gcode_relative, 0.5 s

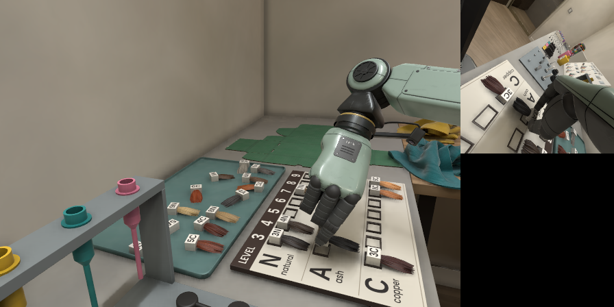R 376 215 853, 21 21 -95, -71 71 0, 11, tips 19 34 149, 21 76 150, 9 54 76, -14 52 67. Base. Camera -6 514 1149, 89 -32 -32, -35 -94 -3

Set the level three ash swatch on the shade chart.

G91 G1 X-0.2 Y0.8 Z-18.0 A0.0 B0.0 C-0.6 S0.0
M100 (thumb) -0.3 -8.1 2.2
M100 (index) -1.2 7.4 2.8
